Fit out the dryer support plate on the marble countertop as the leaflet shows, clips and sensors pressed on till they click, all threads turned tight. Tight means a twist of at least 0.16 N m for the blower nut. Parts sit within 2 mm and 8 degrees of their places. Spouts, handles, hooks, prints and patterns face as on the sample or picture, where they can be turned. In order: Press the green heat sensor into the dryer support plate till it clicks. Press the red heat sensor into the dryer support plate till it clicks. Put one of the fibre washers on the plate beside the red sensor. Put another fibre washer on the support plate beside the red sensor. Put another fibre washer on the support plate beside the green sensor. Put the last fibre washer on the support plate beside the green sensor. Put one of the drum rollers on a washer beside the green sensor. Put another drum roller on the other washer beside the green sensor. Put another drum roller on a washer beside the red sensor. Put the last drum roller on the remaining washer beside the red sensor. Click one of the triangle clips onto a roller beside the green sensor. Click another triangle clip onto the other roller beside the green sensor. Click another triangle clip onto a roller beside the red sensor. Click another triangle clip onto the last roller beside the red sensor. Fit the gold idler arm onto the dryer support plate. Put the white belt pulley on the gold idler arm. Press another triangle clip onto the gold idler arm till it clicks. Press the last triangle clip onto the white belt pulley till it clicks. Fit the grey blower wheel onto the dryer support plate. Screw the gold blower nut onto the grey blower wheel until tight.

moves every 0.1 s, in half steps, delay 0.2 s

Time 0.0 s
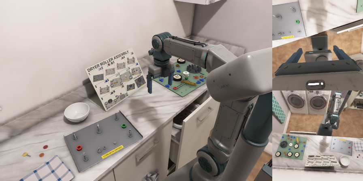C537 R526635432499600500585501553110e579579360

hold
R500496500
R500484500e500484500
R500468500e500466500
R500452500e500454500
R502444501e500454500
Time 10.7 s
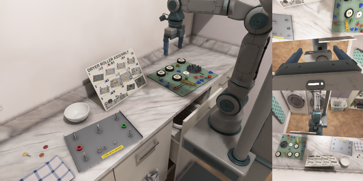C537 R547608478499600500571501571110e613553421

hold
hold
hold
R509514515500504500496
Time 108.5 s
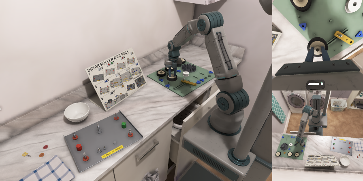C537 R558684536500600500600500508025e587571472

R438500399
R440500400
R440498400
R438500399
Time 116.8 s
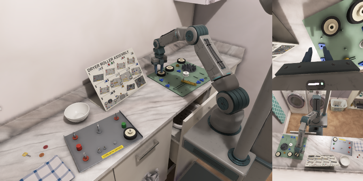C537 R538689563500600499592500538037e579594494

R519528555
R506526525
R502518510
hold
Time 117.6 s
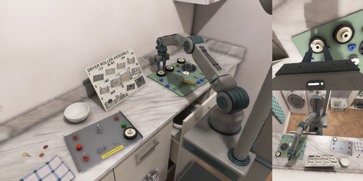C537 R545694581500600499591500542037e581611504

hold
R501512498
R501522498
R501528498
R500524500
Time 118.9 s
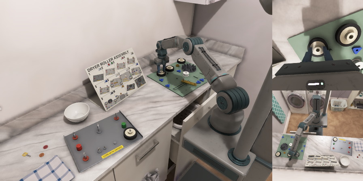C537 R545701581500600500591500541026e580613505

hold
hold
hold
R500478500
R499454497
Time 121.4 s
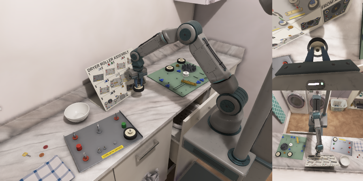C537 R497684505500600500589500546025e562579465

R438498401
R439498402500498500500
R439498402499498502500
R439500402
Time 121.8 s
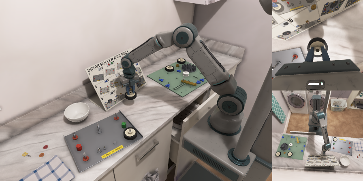C537 R484684485500600500588500547025e555580456

R439498404500498500500
R441500407500496500500
R453506426
R469510448
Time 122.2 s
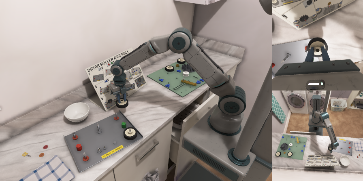C537 R474684467500600500588500548025e548582447

R485512475
R493512490
hold
hold
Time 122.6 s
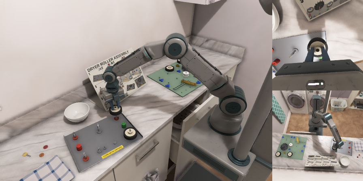C537 R465686453500600500587500550025e543586442

hold
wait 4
R503502499
R503506497
R503512497
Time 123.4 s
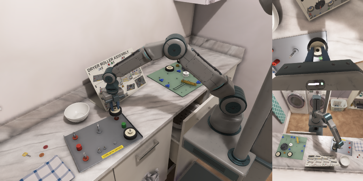C537 R465687452500600500587500549025e542587442

R503518499
R500520500
R500518500
R500510500
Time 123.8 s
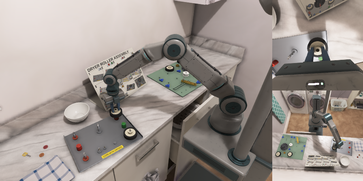C537 R465690452500600500587500549025e542587442

hold
hold
R500512500
R500526500e491514509
R500532500
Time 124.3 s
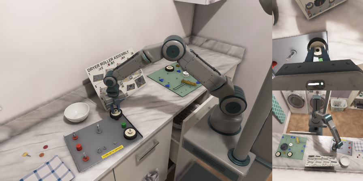C537 R465692452500600500587500549025e541588442

R502528501
R502518501
R500514500500500500510
R500506500498500499509
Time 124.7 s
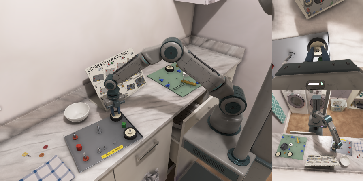C537 R465697452500600500587500549025e539591444

R500502500
R502498501500500500500
hold
R500500500
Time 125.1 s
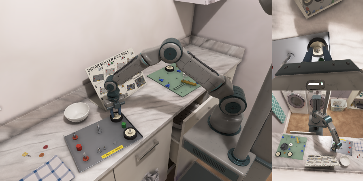C537 R465699452500600499587500549034e539592444

hold
hold
hold
R502478501
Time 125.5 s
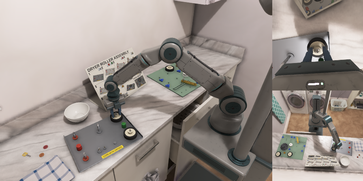C537 R465699452500600499587500550034e539592444

R504456506
R521446532502500501500
R541454559
R556472583502500501500
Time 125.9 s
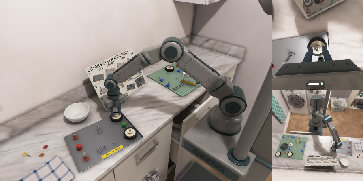C537 R465695453500600500587500550034e540590444

R563490593504500502500
R566500596
R564500595504500502500
R566500596504500502500
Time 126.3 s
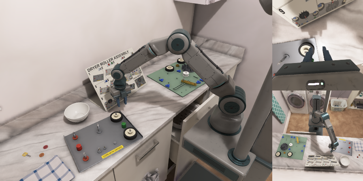C537 R475689467499600501587500550034e548583449

R566500596504500502503
R564500595504500502500
R564500595
R564500595504500502500
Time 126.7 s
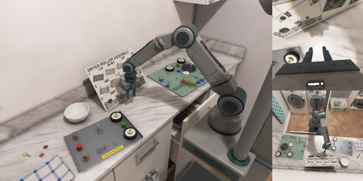C537 R487689484498600504587500550034e556579457

R565500594
R565500594504500502500
R564500595504500502500
R566500596504500502500e537504543
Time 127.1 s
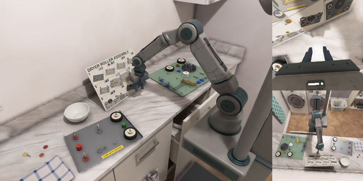C537 R502689506496600506587500550037e564578464

R564500595504500502500e538508546
R564500595504502502500
R564500595504500502500
R564500595504500502500
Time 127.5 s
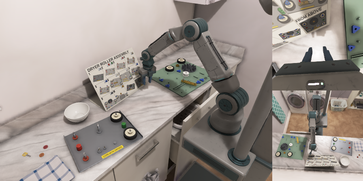C537 R513689524495600508587500550037e571579473

R564500595504500502500
R564500595504500502500
R564500595504500502500
R564500595505500503500
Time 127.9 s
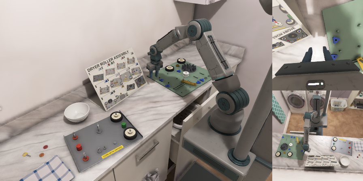C537 R528689546494599511587500550037e578582482

R564500595
R564500595504500502500
R564500595504500502500
R564500595504500502500
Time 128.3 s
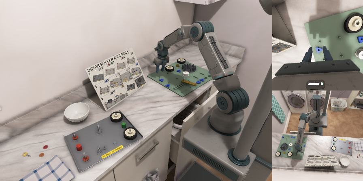C537 R541689565492599513587500550037e585588491

R562500595504500502500
R562500595505500503500
R559502591
R547512570
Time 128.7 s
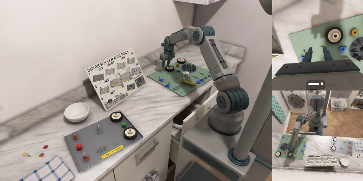C537 R553689582491598515587500550037e591597500

R528526544502500501500
R511526520
R504516506
R499506502
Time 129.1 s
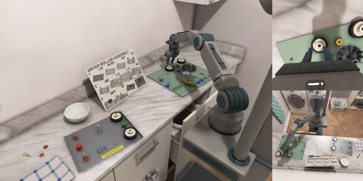C537 R564692599490598517587501550037e595610508

hold
hold
hold
hold
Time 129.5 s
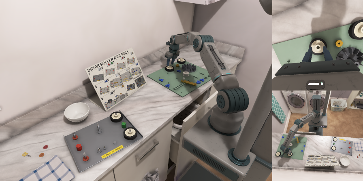C537 R564694600490598517587500550037e595611509

R502512501
R501522503
R501528503
R499524502
R500516500
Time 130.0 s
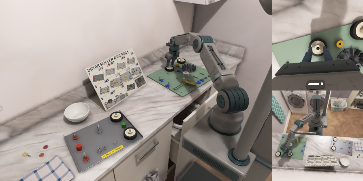C537 R565697600490598517587500550037e595613509

R501510498
R500506500
hold
R500500500
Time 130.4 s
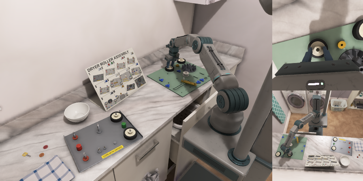C537 R565700600490598517587500550037e595614510

R500500500500500500463
hold
R500500500
hold
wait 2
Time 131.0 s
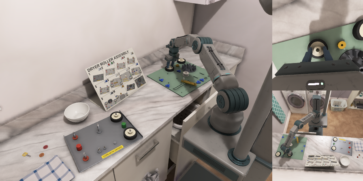C537 R565700601490598517587500550037e595615510

hold
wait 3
R500476500
R499452497
R491422485
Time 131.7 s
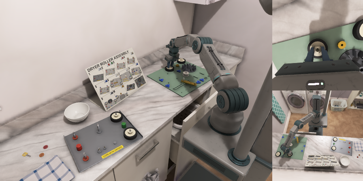C537 R565700601490598517587500550024e595615510

R481414465
R463436437500496500500
R448470412500494500500e493416448
R438494399500494500500
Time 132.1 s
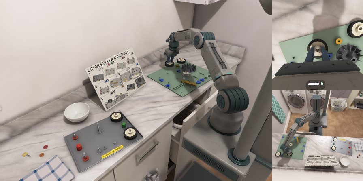C537 R562685596490598518587500550024e595606506

R437498396500494500500
R437500396500494500500
R439500397500494500500
R441500398498494499500
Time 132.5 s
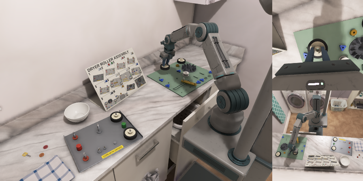C537 R550684576489598518584500554024e592590495

R441498398498494499500
R439498397500494500500
R439498397500494500500
R439500397499494502500
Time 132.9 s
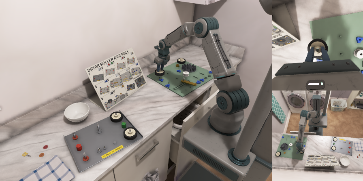C537 R539684558489598517582500557024e587580484

R438500399499494502500
R438500399500494500500
R438498399498494499500
R437498396498494499500
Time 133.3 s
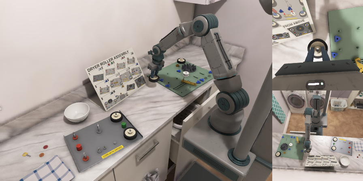C537 R526684537487598517580500560024e581574474

R439498397500494500500
R438500399500494500500
R438500399500494500500
R438500399499494502500
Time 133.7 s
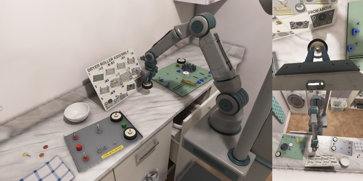C537 R512683513487598516577500564024e575570464

R439498397499494502500
R438498399500494500500e473500463
R438498399500494500500
R437500398500494500500
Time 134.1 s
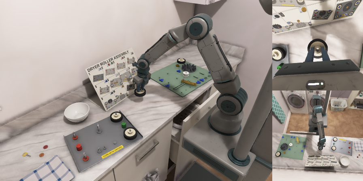C537 R499684492486598515574500567024e569569454

R439498397500494500500
R438500399500494500500
R438500399499494502500
R438500399499494502500
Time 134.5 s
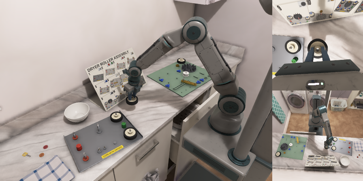C537 R487683471486598515572500570024e563570446

R437498398499494502500
R438498399500494500500
R438498399500494500500
R439500397500494500500
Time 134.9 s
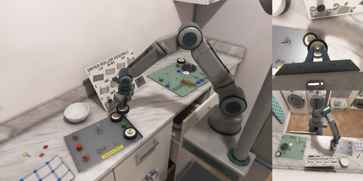C537 R476684453485598514569500572024e555573438

R437500396500494500500
R437498398499494502500
R438498399499494502500
R438498399499494502500
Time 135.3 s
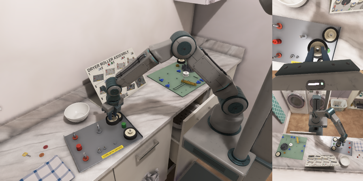C537 R461684430485598513566500575024e547579429

R438500399500494500500
R437500398500494500500
R437498396500494500500
R439498397499494502500
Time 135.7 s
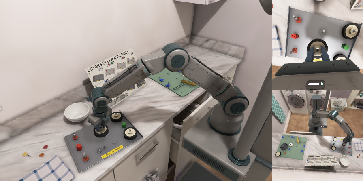C537 R449683409484598513562500578024e538588419

R442500401501494503500
R453506421501494503500
R464512444
R479512473
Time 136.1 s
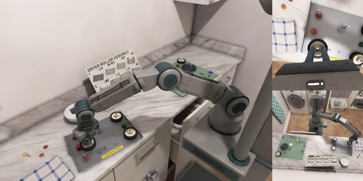C537 R438683391484598512560500580024e530603408

R493512490
hold
R500502500
R500498500
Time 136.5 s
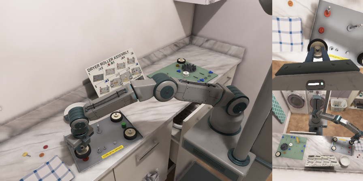C537 R433687383483598512558500581024e526613402

hold
hold
hold
hold
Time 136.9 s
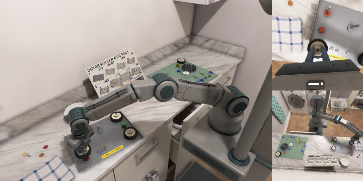C537 R433687383483598512558500581024e526613402

R503502499499500497500
R505504498
R504512500
R502516501
R502518501
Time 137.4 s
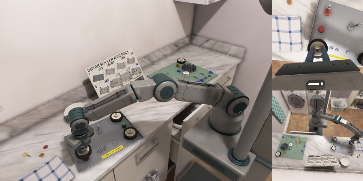C537 R434687383484598512558500581024e526613403

R500518500
R500512500
hold
hold
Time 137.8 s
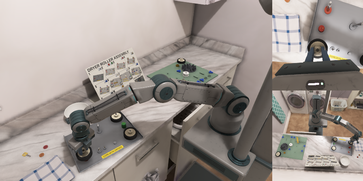C537 R434691383484598511558500581024e525614402

hold
R502512501
R502524501
R502532501
R500528500
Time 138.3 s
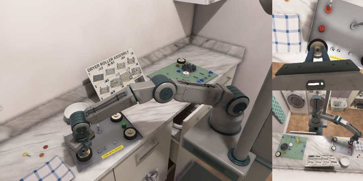C537 R434693383484598511558500581024e525615402

R500520500
R500512500500500500510
hold
hold
